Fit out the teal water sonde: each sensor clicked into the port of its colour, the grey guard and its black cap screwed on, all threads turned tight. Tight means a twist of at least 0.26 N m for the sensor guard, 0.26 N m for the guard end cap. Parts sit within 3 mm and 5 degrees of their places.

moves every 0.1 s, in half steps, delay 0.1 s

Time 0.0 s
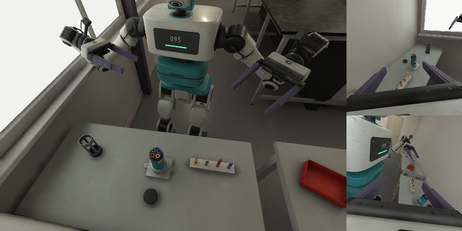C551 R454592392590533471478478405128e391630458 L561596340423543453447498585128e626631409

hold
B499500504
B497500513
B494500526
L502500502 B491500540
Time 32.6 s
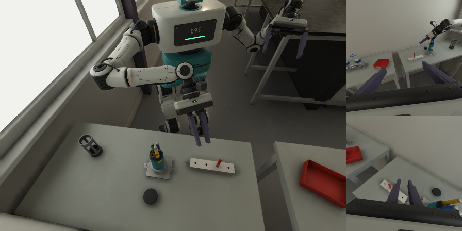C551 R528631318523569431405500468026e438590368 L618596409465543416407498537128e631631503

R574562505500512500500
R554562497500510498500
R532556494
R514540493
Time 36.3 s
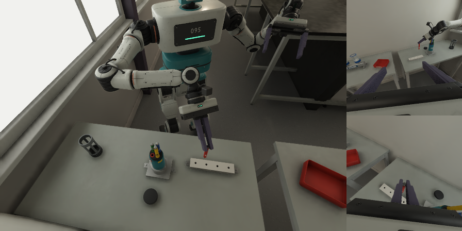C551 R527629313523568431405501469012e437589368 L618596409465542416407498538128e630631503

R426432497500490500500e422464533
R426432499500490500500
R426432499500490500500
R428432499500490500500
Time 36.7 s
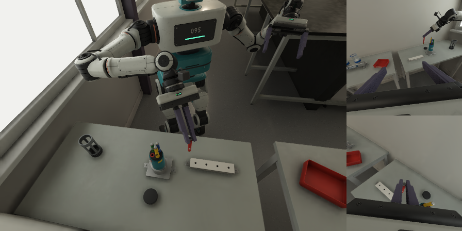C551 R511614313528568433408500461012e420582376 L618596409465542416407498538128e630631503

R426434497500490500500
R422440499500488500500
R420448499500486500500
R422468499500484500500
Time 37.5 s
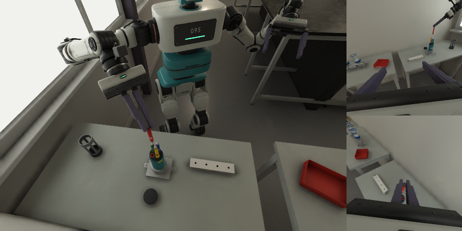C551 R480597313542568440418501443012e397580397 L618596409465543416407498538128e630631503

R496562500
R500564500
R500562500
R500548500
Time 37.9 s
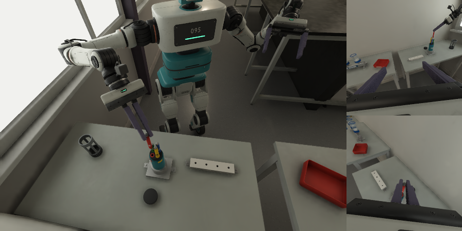C551 R478610313542568440419500442012e395583401 L618596409465543416407498537128e630631503

R500532502
R500516502
R500506500
hold
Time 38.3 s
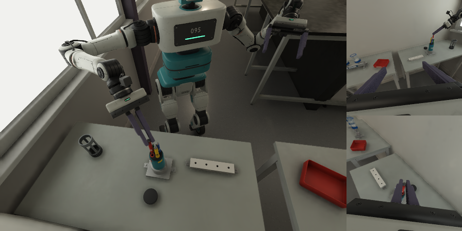C551 R478618313542568440419500442012e394584402 L618596409465543416407498537128e630631503

hold
hold
R498508498
R496516496
R496520496
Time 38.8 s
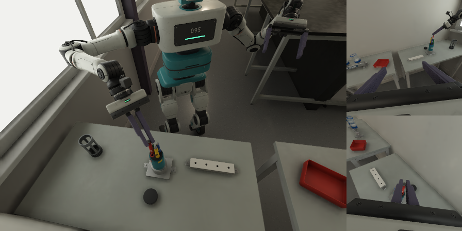C551 R478619313542568440419500442012e394584402 L618596409465543416407498537128e630631503

R498520498
R500522500500500502500
R500524500502500502500
R500524500
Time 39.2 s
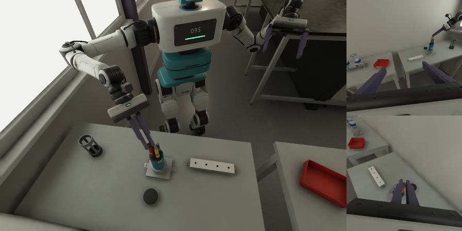C551 R478624312542569440419499442012e394585402 L618596409465543416407498537128e630631503

R498524502502500502500
R498526500504500502500
R498526500
hold
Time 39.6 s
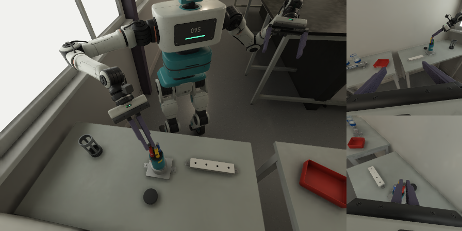C551 R478624312542568440419499442012e394585403 L618596409465542416407498537128e630631503

hold
R500518500504500502500
R500510500
R500504500502500500500
R500498500
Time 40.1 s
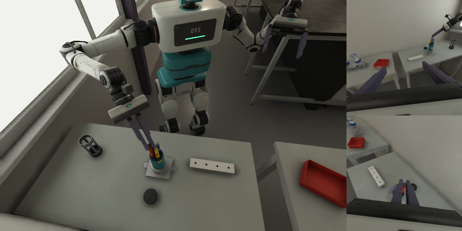C551 R478624312542568440419499442012e394585402 L618596409465543416407498537128e630631503

R500496500
hold
hold
R500496500500500500510
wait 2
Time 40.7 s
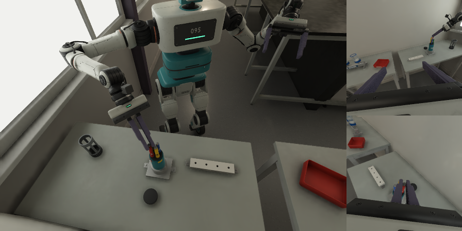C551 R478624312542568440419500442012e394585402 L618596409465543416407498537128e631631503

hold
R498496502
R496484506
R487470515
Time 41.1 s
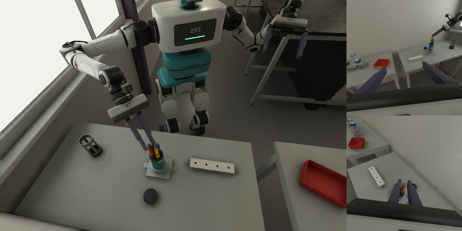C551 R478623312542568440419500442022e394585403 L618596409465543416407498537128e630631503

R475460522500502500500
R454470527500506500520
R432492530502508500500
R416512533502512500539
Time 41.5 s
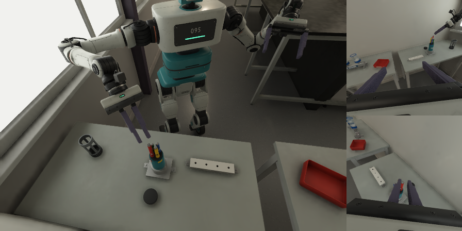C551 R472616316541568439417499444022e390583408 L618596409465543416407498538128e630631503

R404520534502514500500e468490588
R400522534502514500540e474494591
R398522533502514500540e482492591
R398524535502514502530e488494587
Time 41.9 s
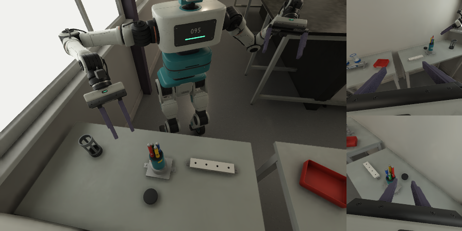C551 R452620324535569436412500452060e384581427 L618596409465543416407498538128e631632502

R397524537502514502500
R398522535502514500500
R398522535502516500500
R398522535502516500500
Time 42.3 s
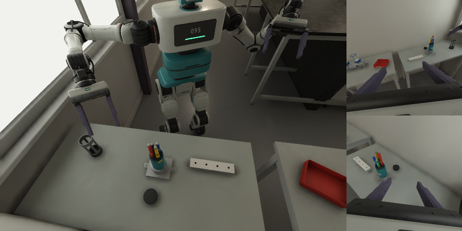C551 R429625332528570434408500462090e383579446 L618596409465543416407498538128e631631503

R398522535502514502500e510500559
R400526534502514502500e509508553 Le500500500
R406528530502514500500
R424538521502512500500
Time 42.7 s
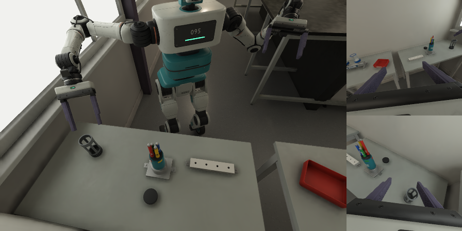C551 R407630340520570432404500472090e385579460 L618596409465542416407498538128e631632502

R451556509
R476556496500504502500
R494544494
R500526496
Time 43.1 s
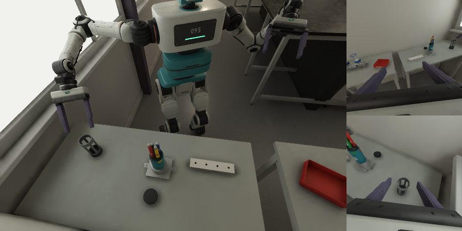C551 R395640342516571431403500478090e385580463 L618596409465543416407498537128e631631503

R500510498
hold
hold
hold
R502512494502500500497
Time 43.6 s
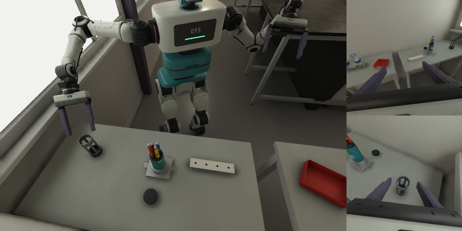C551 R395643341515571431402500478090e385580461 L618596409465543416407498537128e631631503

R505526488502500500491e495510484
R505542480
R506550476498500500497
R505546480
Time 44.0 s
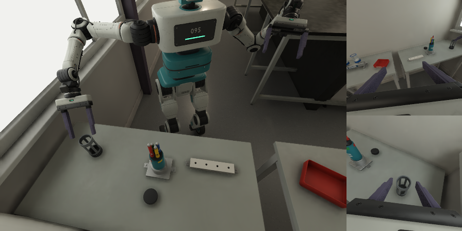C551 R396649339515571432402500478081e384581458 L618596409465543416407498537128e631631503

R503532486
R502516494
hold
hold
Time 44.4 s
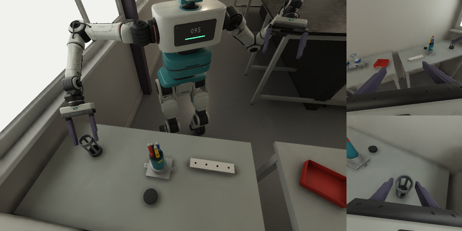C551 R397656336515571431402500478078e383582452 L618596409465543416407498537128e631631503

hold
R500500500500500500471
hold
hold
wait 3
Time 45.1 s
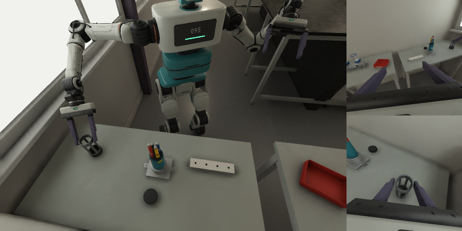C551 R397656336515571431402500478058e383582452 L618596409465543416407498537128e630631503

hold
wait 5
R500486500
R502470498
R510448497
